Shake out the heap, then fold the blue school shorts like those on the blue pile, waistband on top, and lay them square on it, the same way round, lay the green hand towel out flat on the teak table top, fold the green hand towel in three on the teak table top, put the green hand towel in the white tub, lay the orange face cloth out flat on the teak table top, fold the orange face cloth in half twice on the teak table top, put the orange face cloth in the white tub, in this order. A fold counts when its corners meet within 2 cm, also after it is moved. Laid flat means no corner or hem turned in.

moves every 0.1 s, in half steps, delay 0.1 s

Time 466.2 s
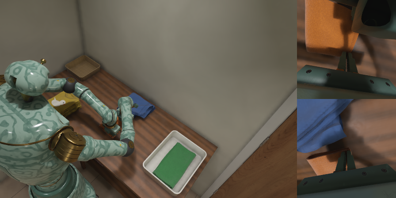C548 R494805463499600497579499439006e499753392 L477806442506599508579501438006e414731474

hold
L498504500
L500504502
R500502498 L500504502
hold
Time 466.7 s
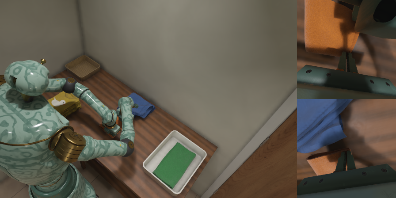C548 R494806463498600498579500439006e499753392 L478807443507599508579500439006e414731474

hold
R500502500 L500502500
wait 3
R500504498 L500504500
R500506498498502498500 L500506500
hold
hold
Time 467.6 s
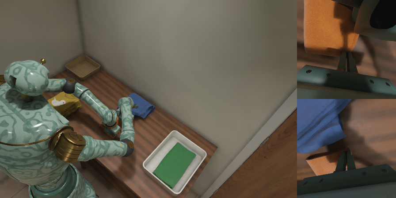C548 R494806463498600497579500438006e499754392 L478807443507599508579500439006e414732474

hold
hold
R500504500 L500504500
hold
hold
L500506500
hold
L500504500
hold
R500506500
hold
R500504498
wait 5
L500506500
hold
L500504500
hold
hold
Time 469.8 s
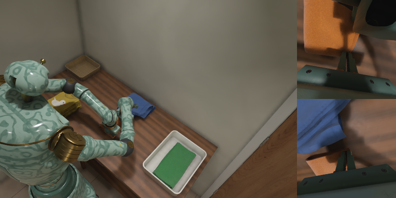C548 R494806463498600497579500438006e499754392 L478807443507599508579500439006e414732474

R500498500500498500504 L498498500498502500504
R500490500500498502514 L498490498498502500511
R500482500 L495482497
R500472500500498500514 L493474493500500500510
R500466500 L493466491
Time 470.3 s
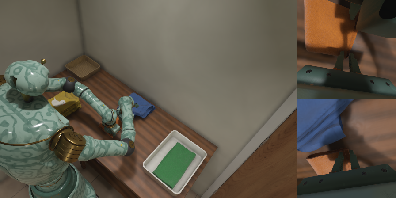C548 R494803463497600497579500439034e500752392 L477804442507599508579500438027e414730476

R498462500500500500512 L492462489500500500509
R498462500 L493462491
R498466500 L495466493
R500480500 L495480495500500502500
hold
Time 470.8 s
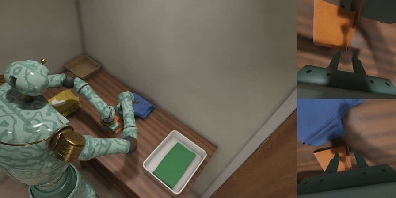C548 R494794463498600497579500439046e503748393 L475795440506599508579500438036e415724478

hold
L500500500
R498498500
R496498503 L496500501 B500499500
R492500503 L492500503 B500497500
R489500506 L489500508 B501494500
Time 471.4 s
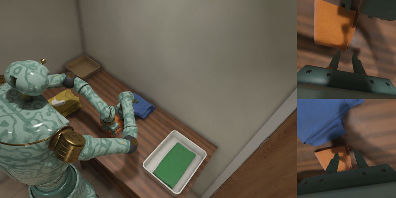C548 R494794463497600497579500439046e504748393 L475795440506600508579500438036e415724478

R485500508 L487498508 B501491500
R483500511 L483498511 B501489500
R479500511 L480500513 B501488500
R476498514 L475500512 B501487500
R474498516 L474500514 B501486500
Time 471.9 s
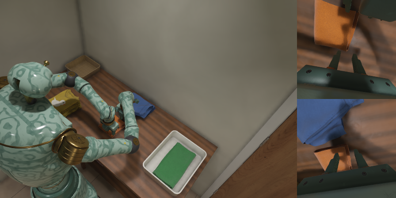C548 R494794463498600497579500439046e506748393 L475795440506600508579500438036e416724480

R474500516 L474500516 B502485500
R474500516 L474500516 B502485500
R474500516 L474500516 B502485500
R476498514 L476498514 B501486500
R477498511 L478498513 B501487500
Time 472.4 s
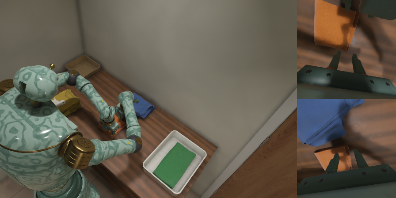C548 R494794463497600497579500439046e510748394 L475795440506600508579500438036e418723482

R479498511 L479500511 B501488500
R481500511 L481500509 B501490500
R485500508 L485500508 B501492500
R489498506 L489498506 B501494500
R494498503
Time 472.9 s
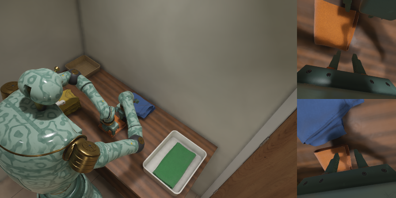C548 R494794463498600497579500439046e512748395 L475795440506600508579500438036e419722483

hold
L498500500
hold
hold
R498504500503500504500 L500504502502500502503
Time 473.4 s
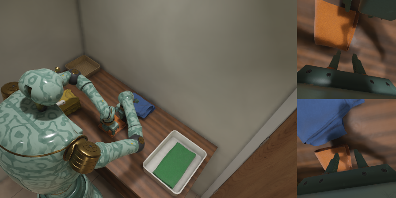C548 R494794463498600497579500439046e512748395 L475795440506600508579500438036e419722483

R496510501505500505500 L501510506505500505505
R496514499505500507500 L503514508507500507500
R496516499505500509500 L503514508509500507503
R496518501508500511500 L503516510511500508500
R494518501508500511500 L503518510511500508500
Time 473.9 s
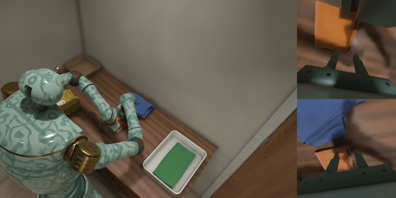C548 R493798463491600501579508439046e512751391 L476798442501599514578508438044e423723479

R494518501508502511500 L503518510509500509500
R496516501507502509503 L501516510509500509504
R496514501507500509500 L501514508509500507500
R496510501505500507500 L501510504507500505500
R498506498503500504500 L500506502
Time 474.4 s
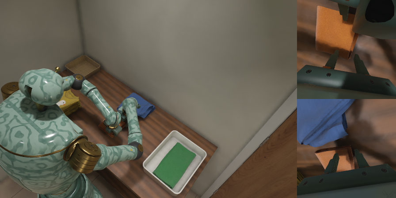C548 R492802464481598508578519440049e511755387 L477803445493597523577519440048e427724474

hold
hold
hold
R498510500 L500508500
R498520500 L498516500
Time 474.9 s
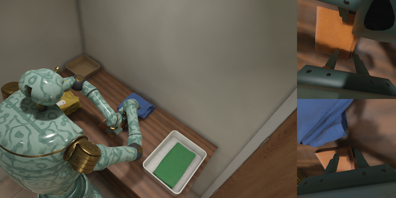C548 R492803464481598509577521440049e510756387 L477804445492597523577521440048e427725473

R498522500 L498520500
R498520500 L500518500502500500500
R498512498 L500512500
hold
hold
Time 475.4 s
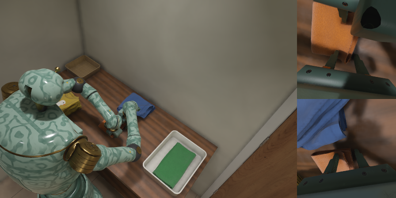C548 R491807464480598509577521440049e509757387 L477808445492597524577521440048e427727472

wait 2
R500504500 L500502500
R502506500 L500504500498498500500
L500506500
L500506500498500500500
R500506500500500500495 L498504500500500500496
R500504500500500502500 L496504503500500502500
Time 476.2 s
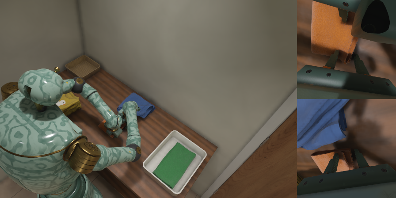C548 R491807464480598509577521440047e509757387 L477808445492597523577521440048e427728472

R498504500501500504496 L496504503503500504495
R496504503503500504500 L494504503503500504500
R496504503503500504490 L494504503503500504492
R495504505505498505490 L493504505503500506500
R494502503505500505497 L495502505505500507496
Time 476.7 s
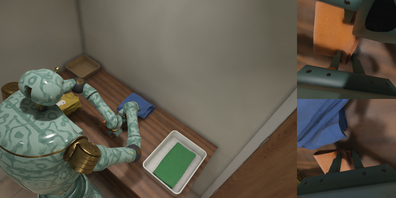C548 R491807464477597511576525441031e509758386 L476808446489596526577524441032e428727471

R494502503505500505500 L494502503505500507500
R496504503503500506500 L494504503505500505500
L496504503
R498504500500500500500
hold
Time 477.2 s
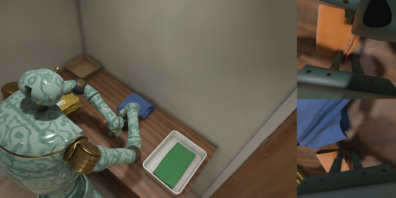C548 R490807465473595514575530442029e509759385 L475808446485594529576530442029e429727469

hold
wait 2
R498504500502500502496 L494504503501500504496
R496504503505500505500 L493504505505500507500
R494502503505500507496 L493504505507500509500
R494502503507500509500 L493502505508500511496
